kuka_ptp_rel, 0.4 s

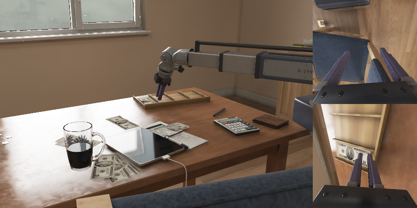R joints 64 120 120 -17 -66 -53, 318 -858 805, -6 -48 -88, 11 87 -48, 12. L joints 0 29 29 0 -90 0, 509 169 776, 0 0 -100, 0 100 0, 80. Torso joints 525. Camera 1075 423 1233, -48 -83 -30, -86 50 -1

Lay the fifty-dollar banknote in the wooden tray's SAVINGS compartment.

R: PTP_REL {A1 -3.73, A2 -26.6, A3 -26.7, A4 -13.44, A5 9.28, A6 9.54}
R: GRIP(27.3)
